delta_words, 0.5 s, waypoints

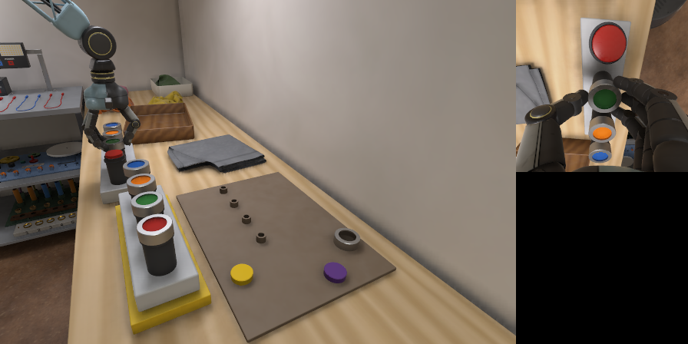R -438 336 839, -4 100 -1, -90 -4 -42, 55, tips 0 -35 174, 30 27 177, 0 43 178, -30 29 177. Camera 1279, 1 46 89, 100 -2 0

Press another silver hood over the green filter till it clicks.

R left 1 down 5 tipright 1 open 16t500489501i500517501m500509500r500516500
